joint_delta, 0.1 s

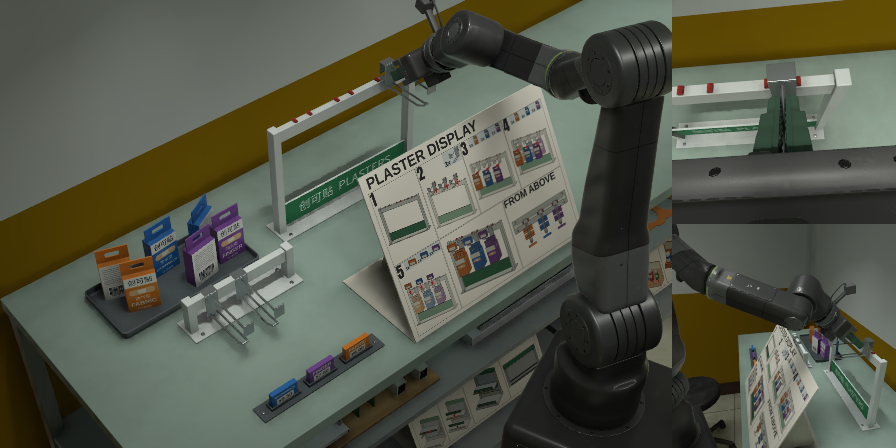R joints 39 16 94 -150 -27 -40, 564 -271 266, 69 -26 -68, -35 -94 0, 3. Torso joints 370. Base. Camera -143 1178 1363, 37 -64 -67, -87 -49 -2

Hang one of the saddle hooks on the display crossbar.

R495515504515520487497
